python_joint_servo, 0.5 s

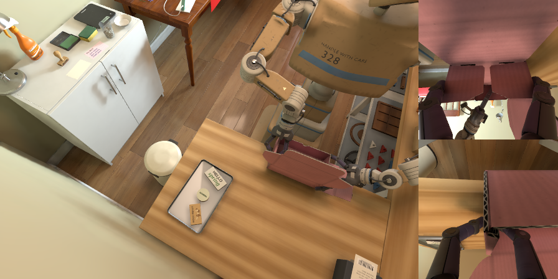R joints 78 13 -94 97 -74 -47 77, 467 -97 788, 54 6 -84, -3 100 5, 3, tips 0 -11 143, 0 9 143. L joints 81 37 -106 81 -30 27 -38, 451 119 800, 2 -74 -67, 100 2 0, 126, tips 0 84 140, 0 -84 140. Torso joints 443. Base. Camera 929 -179 1723, -38 -20 -90, -46 89 -1
right.servo_j([1.357, 0.230, -1.649, 1.695, -1.290, -0.820, 1.351])
right.gripper.move(0.003)
right.move_thumb(0.000, -0.011, 0.143)
right.move_index(0.000, 0.009, 0.143)
left.servo_j([1.414, 0.649, -1.856, 1.406, -0.516, 0.479, -0.661])
left.gripper.move(0.126)
left.move_thumb(0.000, 0.084, 0.140)
left.move_index(0.000, -0.084, 0.140)
torso.move(0.443)
base.move(0.000, 0.000, 0.000)

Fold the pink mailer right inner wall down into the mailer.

right.servo_j([1.395, 0.198, -1.701, 1.705, -1.313, -0.799, 1.473])
right.gripper.move(0.000)
right.move_thumb(0.000, -0.008, 0.141)
right.move_index(0.000, 0.005, 0.141)
left.servo_j([1.425, 0.611, -1.874, 1.339, -0.528, 0.543, -0.693])
left.move_thumb(0.000, 0.079, 0.143)
left.move_index(0.000, -0.077, 0.144)
